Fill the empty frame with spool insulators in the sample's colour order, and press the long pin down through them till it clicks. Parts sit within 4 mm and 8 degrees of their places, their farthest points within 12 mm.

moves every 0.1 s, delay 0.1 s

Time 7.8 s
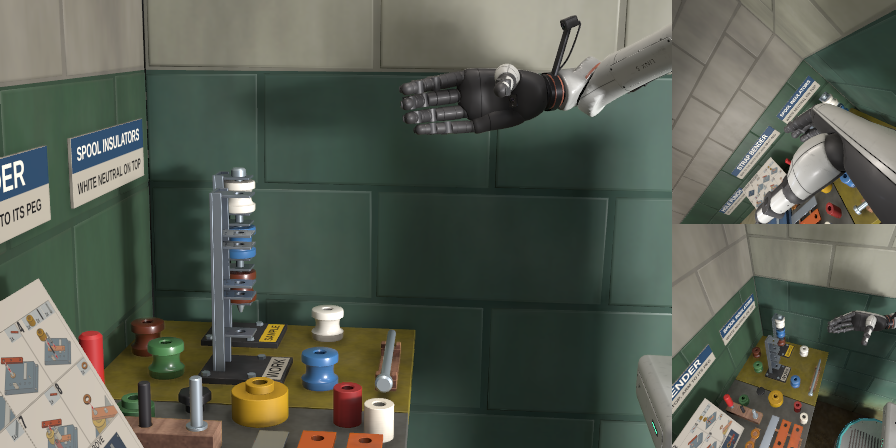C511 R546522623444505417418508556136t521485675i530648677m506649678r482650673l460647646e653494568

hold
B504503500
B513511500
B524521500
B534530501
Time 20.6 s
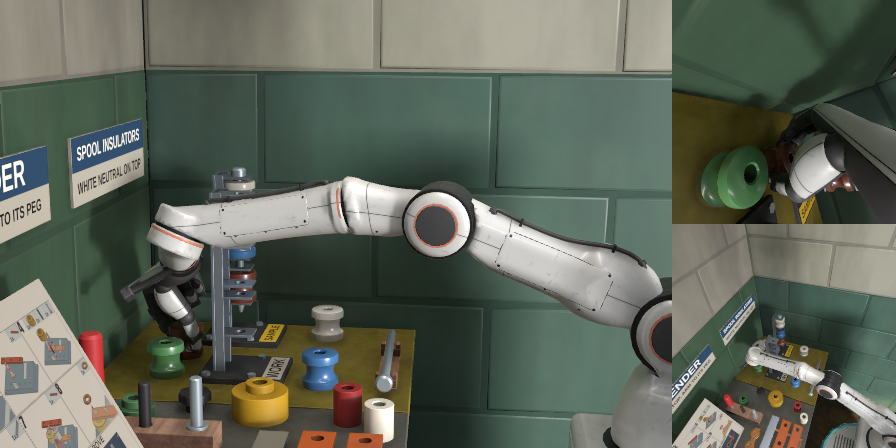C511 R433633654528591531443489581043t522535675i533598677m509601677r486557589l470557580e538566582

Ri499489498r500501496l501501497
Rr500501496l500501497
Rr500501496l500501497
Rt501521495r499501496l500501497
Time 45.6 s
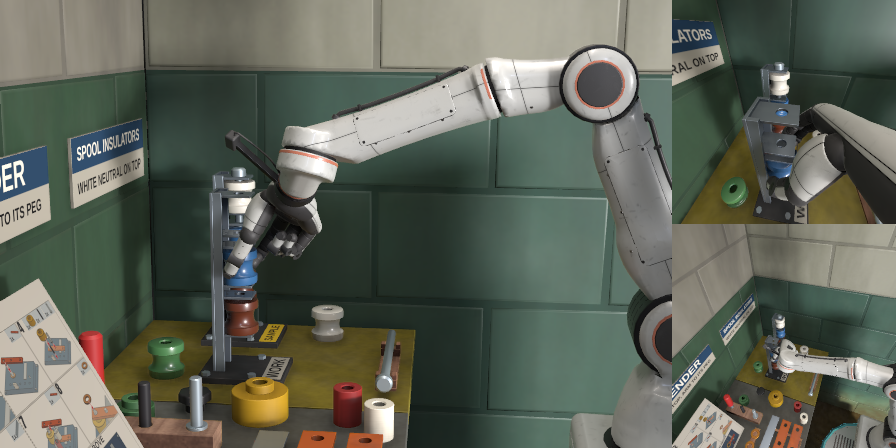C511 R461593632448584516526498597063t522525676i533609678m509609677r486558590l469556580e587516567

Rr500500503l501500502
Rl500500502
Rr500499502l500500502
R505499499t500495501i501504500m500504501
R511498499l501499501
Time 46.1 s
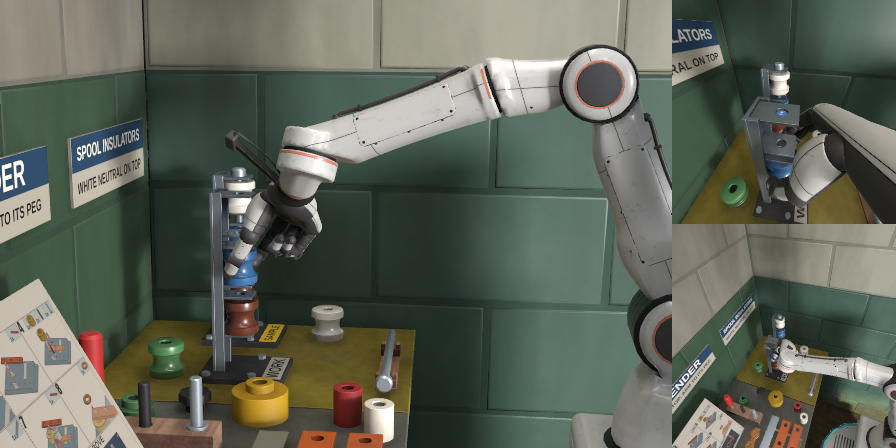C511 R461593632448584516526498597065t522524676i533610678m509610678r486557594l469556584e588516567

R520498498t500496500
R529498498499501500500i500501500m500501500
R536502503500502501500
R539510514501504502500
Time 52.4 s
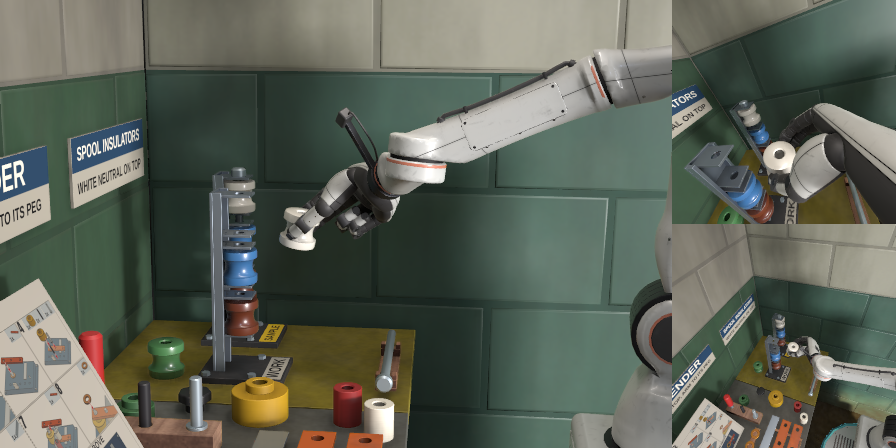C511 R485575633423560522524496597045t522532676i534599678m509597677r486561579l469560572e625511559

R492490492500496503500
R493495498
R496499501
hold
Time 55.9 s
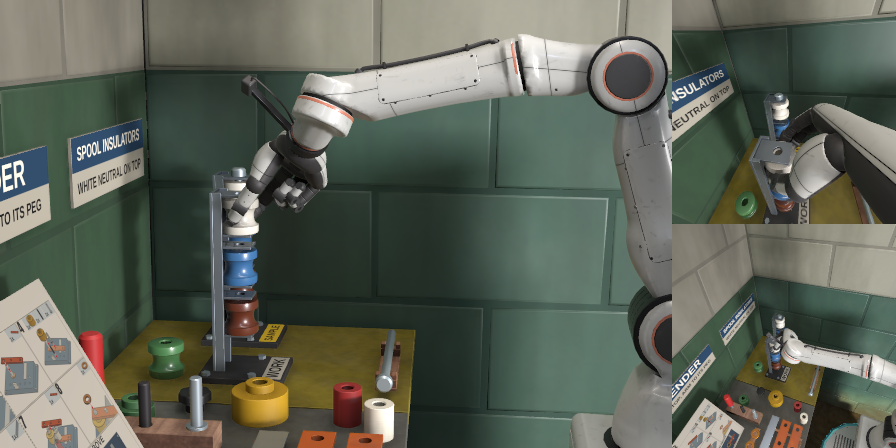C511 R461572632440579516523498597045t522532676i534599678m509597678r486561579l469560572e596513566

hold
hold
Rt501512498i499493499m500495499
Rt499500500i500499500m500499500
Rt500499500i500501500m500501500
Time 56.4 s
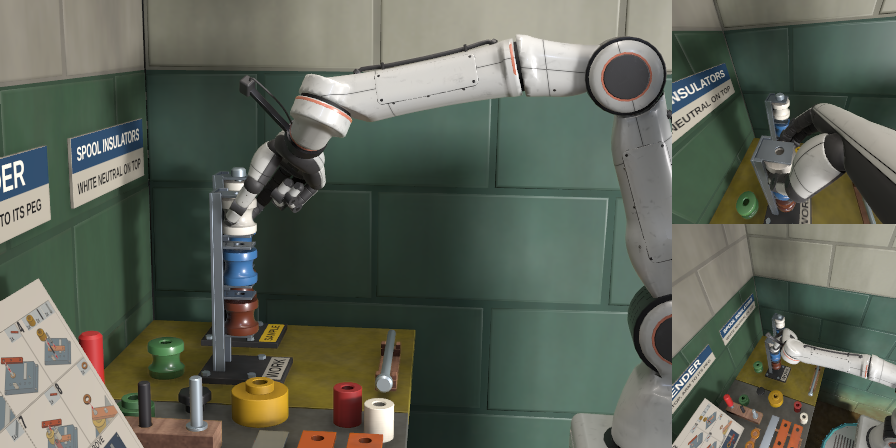C511 R461572632440579516523497597045t522532676i534600678m509597678r486561579l469560572e596513566

Rt500499500i500501500m500502500
Rt500499500i500502500m500503500
Rt500498500i500503500m500504501
Rt500494500i500506499m499511500r500497504l501498504
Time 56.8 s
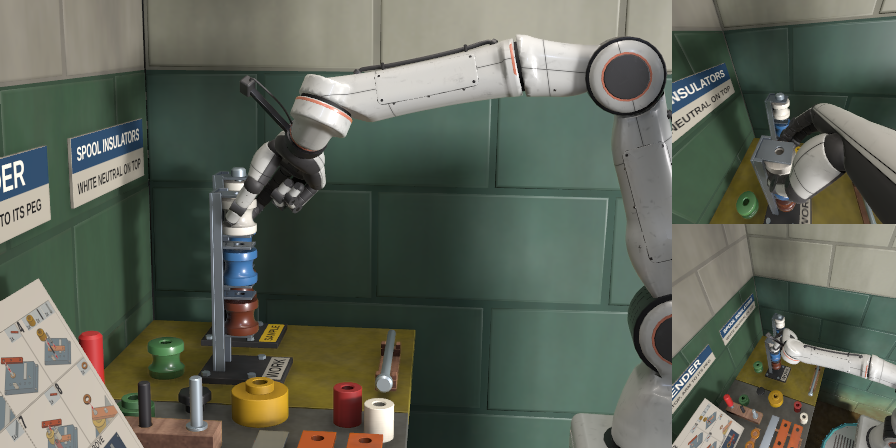C511 R461572632440579516523498597051t522529677i534603679m509600678r486561579l469560572e596513566

Rt500495500m499511500r500496505l500498504
Rt500498500i500502500m500505500r500497509l501497508
Rr500499506l500499505
Rm500498500l500500504
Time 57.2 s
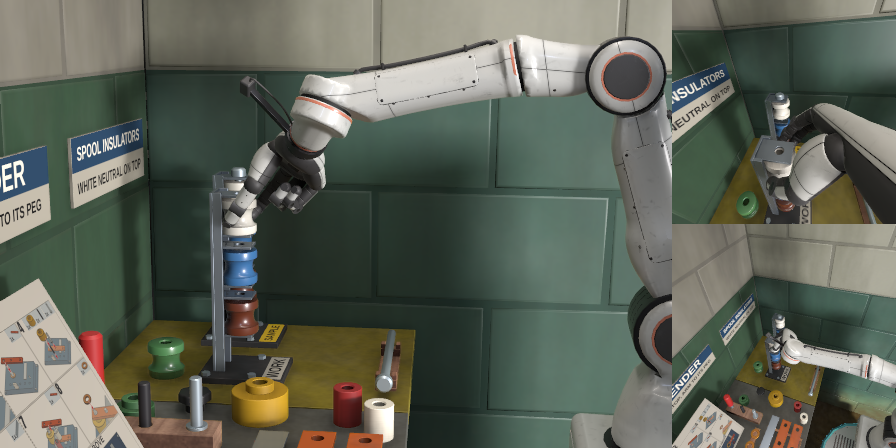C511 R461572632440578516523498597061t522525677i534607678m509608678r486557588l469556580e596513566

Rr500500503l500500502
Rr500500503l501500502
Rr500500503l501500502
Rr500500503l501500502
R504499500t500495500i500506500m500505500
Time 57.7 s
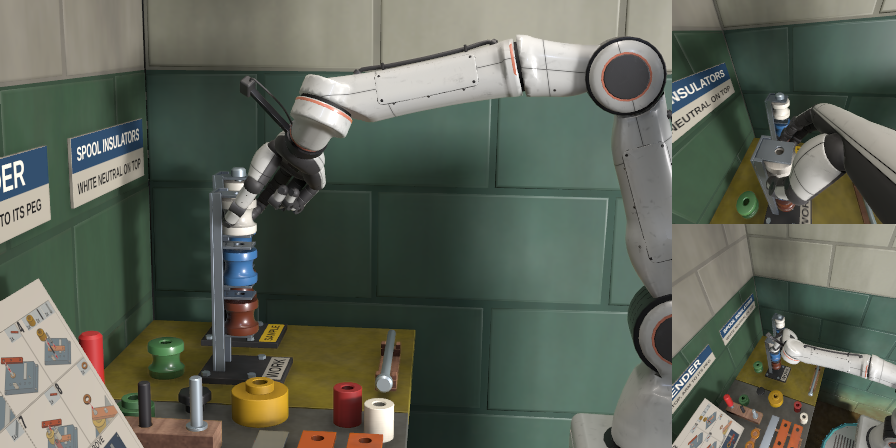C511 R461572632440578516523498597060t522525677i534607678m509607678r486557592l469557583e596513566

R508498500t500489500i500511500m500511500l500499501
R516496499t500486500i500514500m500514500l500499501
R525495497
R531494497
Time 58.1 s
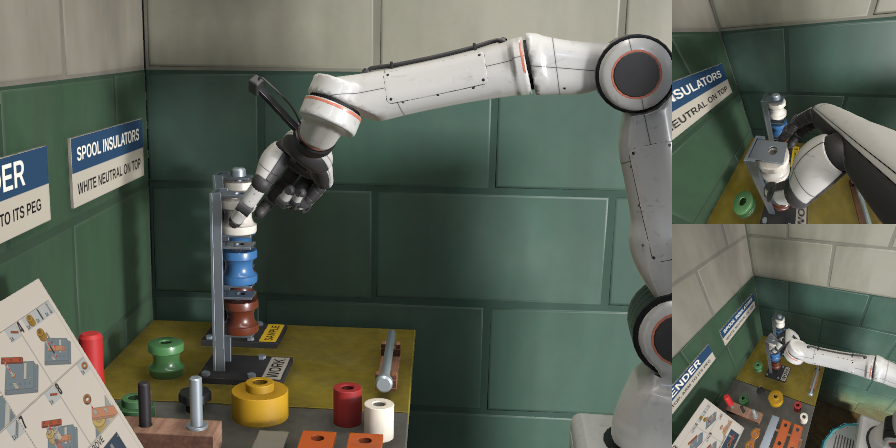C511 R467571631440578516523498597088t522512677i534621678m509621678r486557594l469556584e602512565

R533494497
R528495497
R519497498
R510498500
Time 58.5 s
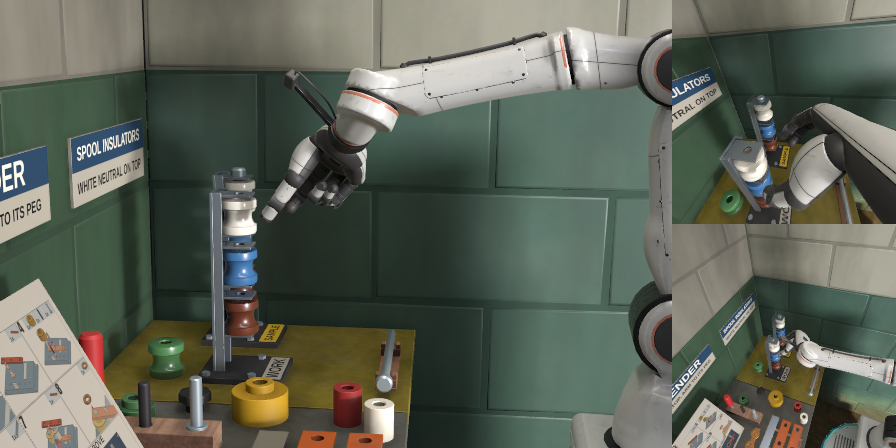C511 R478569630439578516523498597090t522511677i534622678m509622678r486557594l469555584e611511562

R504499500
hold
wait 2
Rt500499500i499502500m500499499
Rt500494501i497508501m499483494
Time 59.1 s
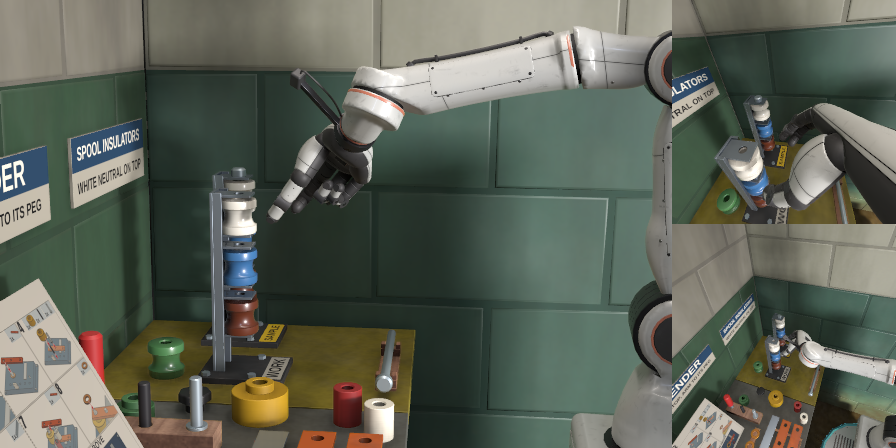C511 R479569630440578516523498597090t522511677i534622678m509622678r486557594l469555584e614511562

Rt500484501i493515501m498453471
Rt500479499i492521498m499446446
Rt500481498i491514498m501464444
Ri495510498m502487466
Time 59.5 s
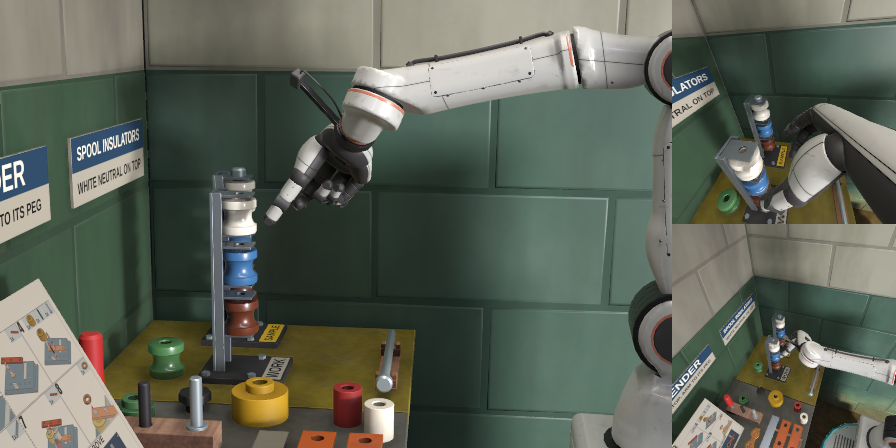C511 R479569630440578516523498597092t521491677i526642678m507567633r486557594l469555584e614511562

Rm501496487
Ri499502499m501499492
Rm500501494
Rm500501496
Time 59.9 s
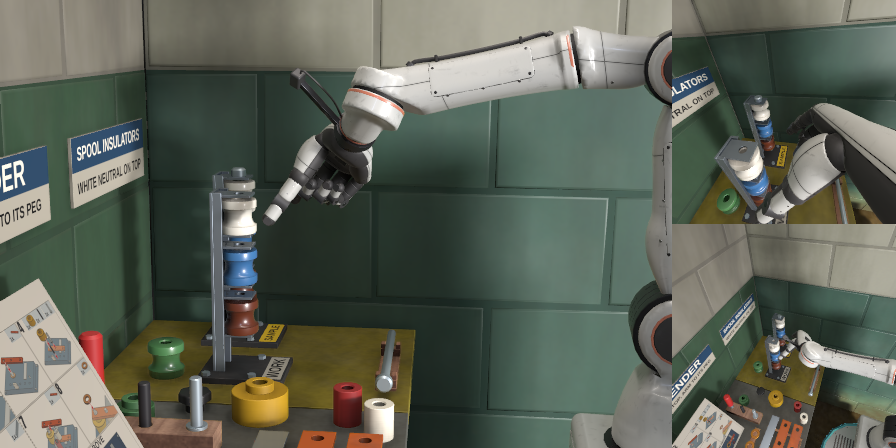C511 R479569630440578516523498597099t521484675i522648676m509561608r486557594l469555584e614511562

hold
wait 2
R502501499501498499500t500504501i500489502
R504504497502496497500t500509501i500484502
R507508494503493494500t500512501i500483501
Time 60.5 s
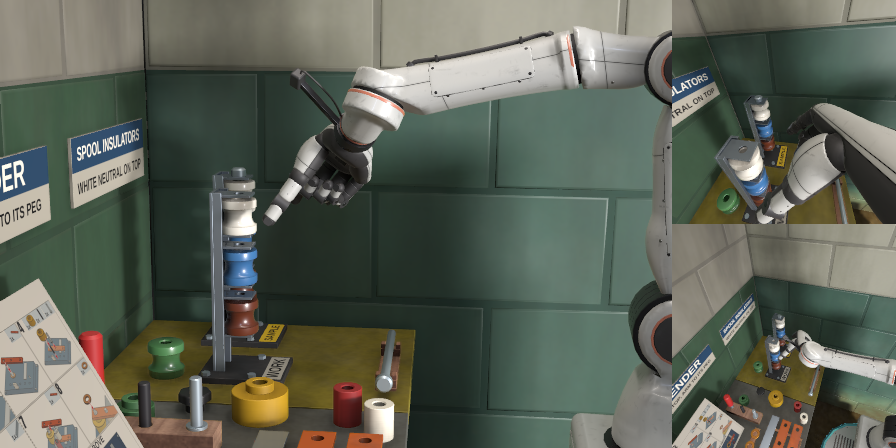C511 R480569630441579515521496598094t521487676i521641677m509562606r486557594l469555584e614511562

R509511492504490491500t500513500i500487500
R511513490505488490500t500512500i500488500
R512514489506487489500t500513500i500487500
R513515488506487489500t500513500i500487500
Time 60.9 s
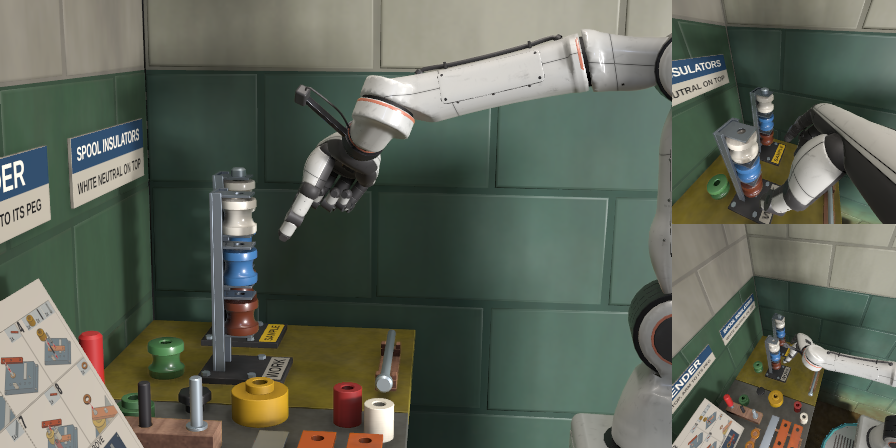C511 R484575626450586513505488599067t522503676i521622678m509562606r486557594l469555584e619510561

R512516488506487489500t500512500i500488500
R512516488506487489500t500511500i500488500
R512516488506487488500t500511500i500488500
R512515488506487488500t500510500i500495500
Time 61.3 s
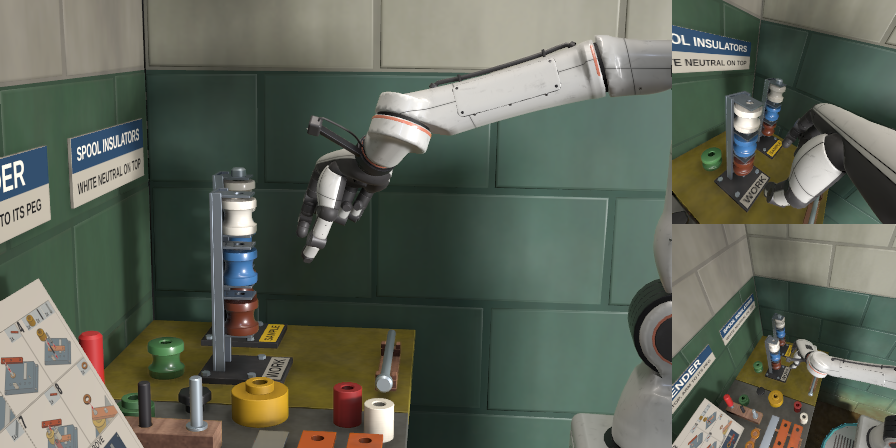C511 R490582620463592512482480596044t522519677i521606678m509562606r486557594l469555584e623511560

R512516488506486489500t500510500i500495500
R513516488506486489500t500510500i500496500
R513516488505487489500t500501500m500500499
R512517488505487489500t500508499i501488498m500500497r500500497l501500498
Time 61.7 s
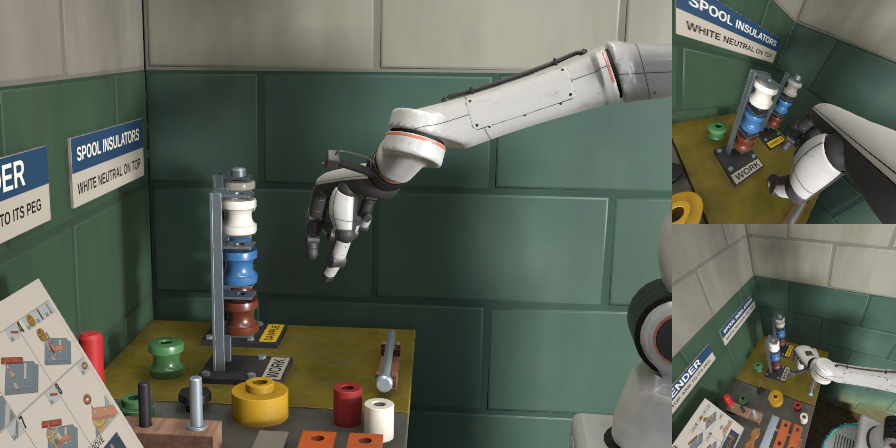C511 R495590615476596515459476588028t522531677i522599678m509562606r486557594l469555584e627511559

R512517488506487489500t500503500i500499500m500501500r499500500l501500500
R512516488506487489500t500507499i500495499m500501500r500500499l501500500
R512517488505486488500t500500501i499505501m500500502r500500502l500500501
R512517488505486488500r500500501
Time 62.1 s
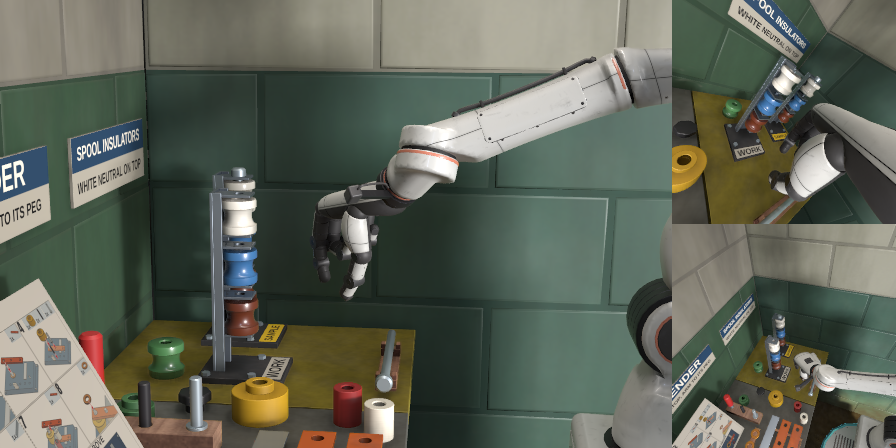C511 R500596611488597520441476578022t522535676i522595678m509562604r486557593l470555584e629511559

R511516488506487489500
R512517488506487489500
R512517489505487489500
R511517489505486489500
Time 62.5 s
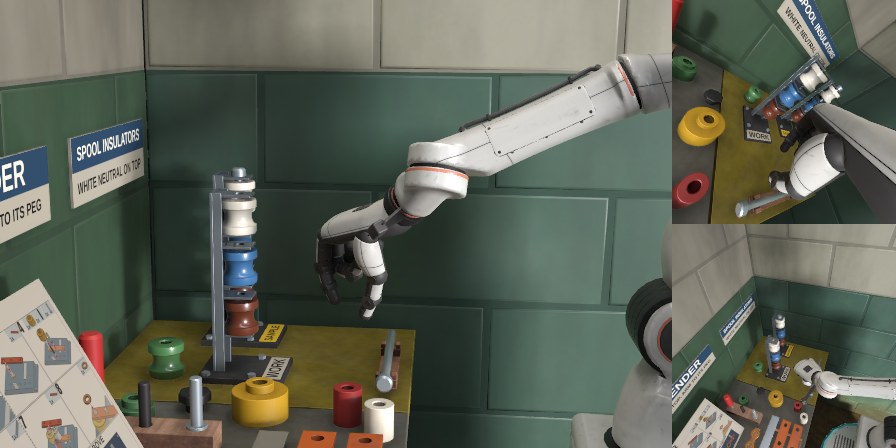C511 R507605605501596529421483559024t521535677i522598678m509562605r486557594l470555584e631512559

R511517490505486489500
R511517491505487489500
R511517491505487489500
R510517491505486489500
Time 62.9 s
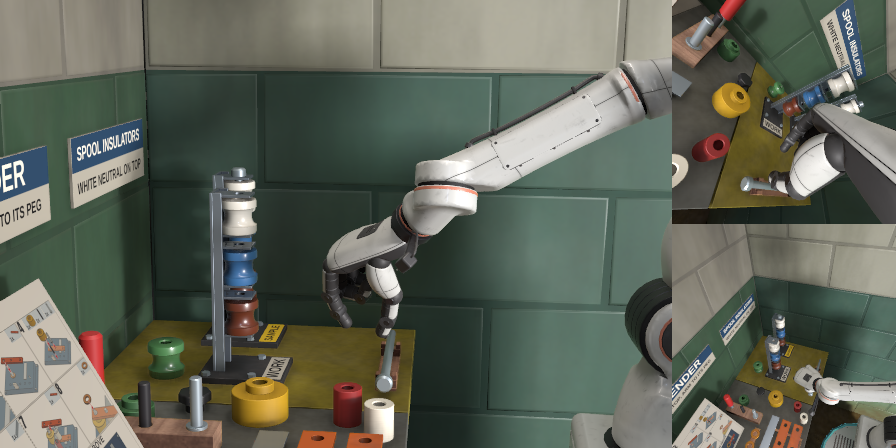C511 R512612601511592538409493541024t521535677i522598678m509562605r486557594l470555584e631512560

R509516493505487489500
R508515494505487490500
R507514495505488491500
R506511497504491493500
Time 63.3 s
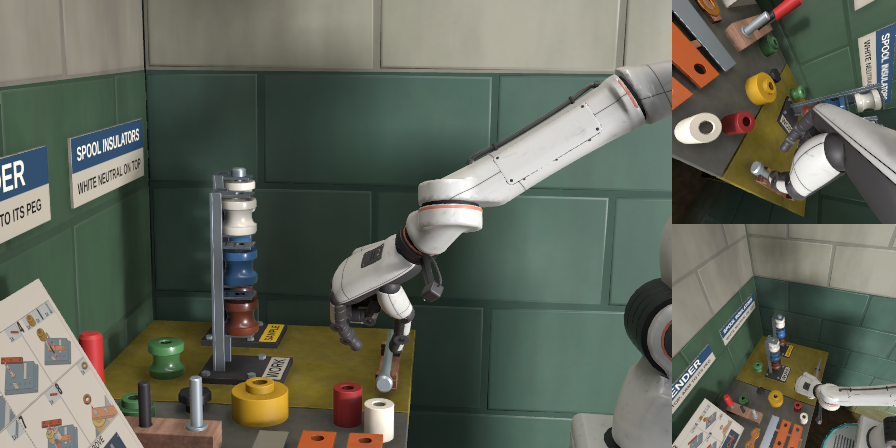C511 R516619598516586549403506522024t521535677i522598678m509562605r486557594l470555584e630511561

R504508499503493494500
R502505500501495496500
R501504500500497498500
R501501500500499499500
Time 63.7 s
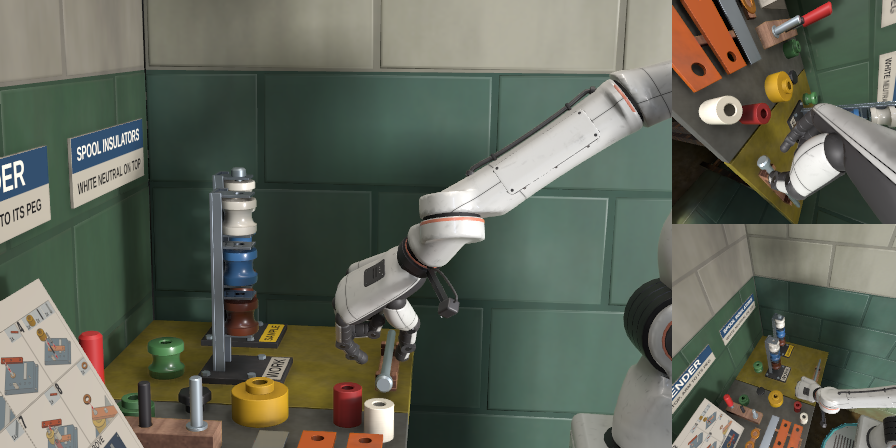C511 R517622598518582554402513512024t521535677i522598678m509562605r486557594l470555584e628511561

hold
hold
hold
R500504502
R501509504
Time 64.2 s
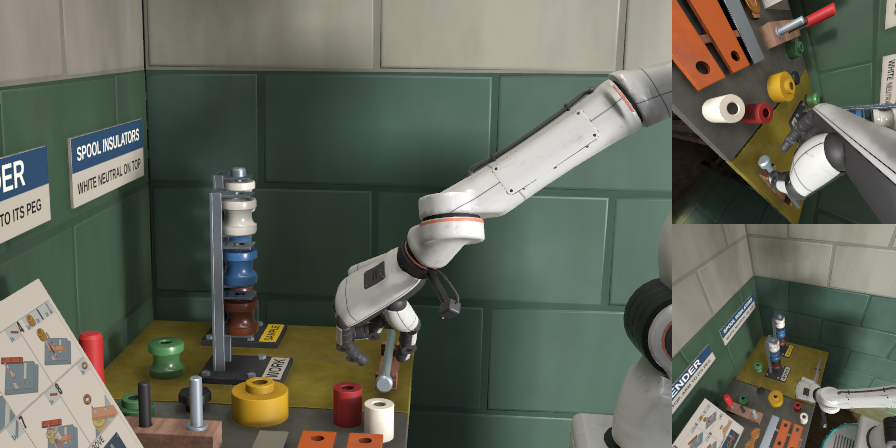C511 R517622598518582554402514512024t521535677i522598678m509562605r486557594l470555584e628511561

R502515506
R503519507
R503519507
R502516506t500505500i500497500
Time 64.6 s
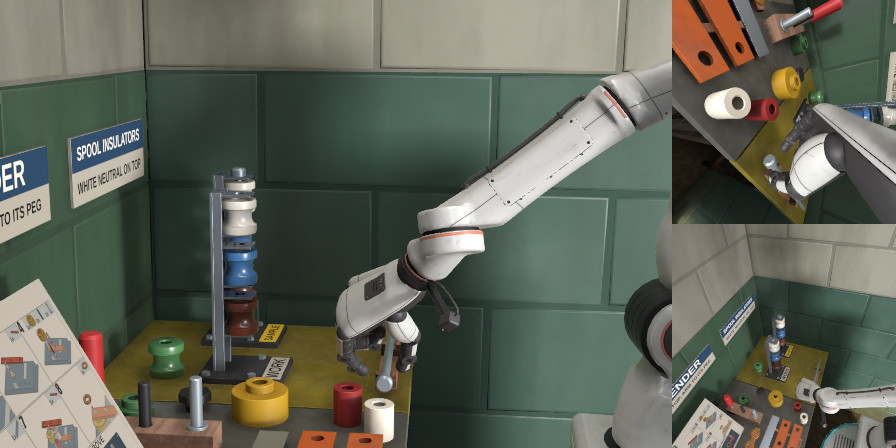C511 R518630601518582554402514512024t521535677i522598678m509562605r486557594l470555584e623511561

R502512505t500507500i500495500
R502508504t500507500i500495500
R501503502i500494500
Rt500504499i500496499
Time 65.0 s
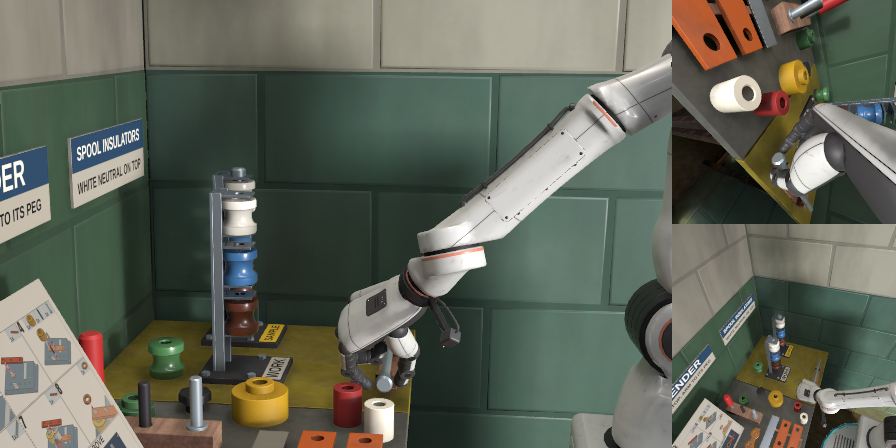C511 R519634602518582554402514512015t522541677i522594678m509562605r486557594l470555584e621511561

Rt501510497i501490497m500500497r500501497l500500498
Rt499500500i500497500m500501500r500501500l501500500
Rt500503499i500498500
Rt500510497i501491497m500500498r500500498l501500498
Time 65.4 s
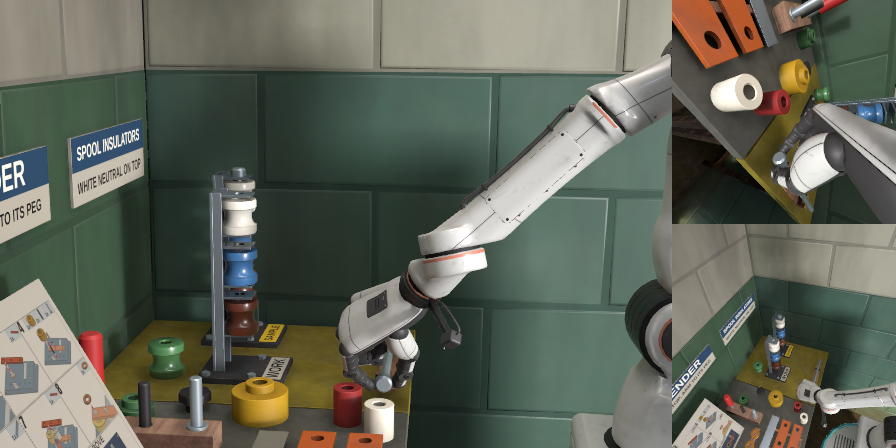C511 R518634602518582554402514512011t522543677i522589678m509562605r486558593l470555584e621511561

Rt501519495i502484495m500500495r500500496l501500496
Rt501519494i502483494r500500496
Ri502483495m500500495r500500496l501501496
Rm500500496r500500496
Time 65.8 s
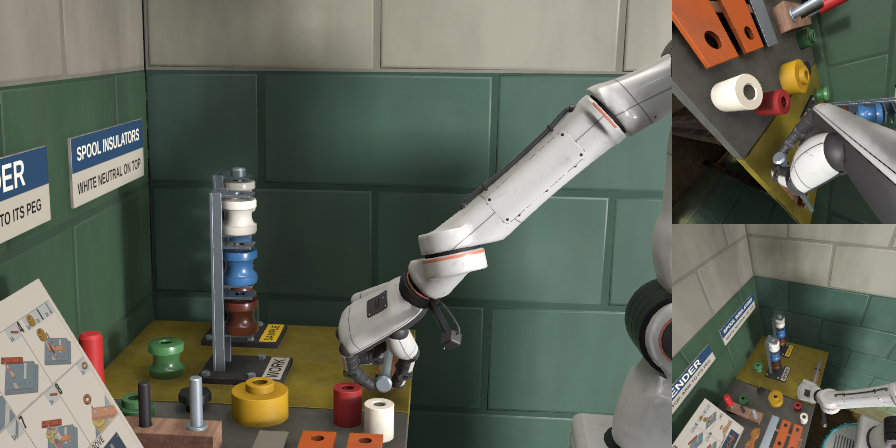C511 R519634602518582554402514512009t522545676i522588677m509563599r486557589l470556580e621511561

Rm500500496r500501496l500501497
Rm500500496r500501496l500501497
Rt501518495m500500496r500501496l500501497
Rm500500496r499501496l500501497
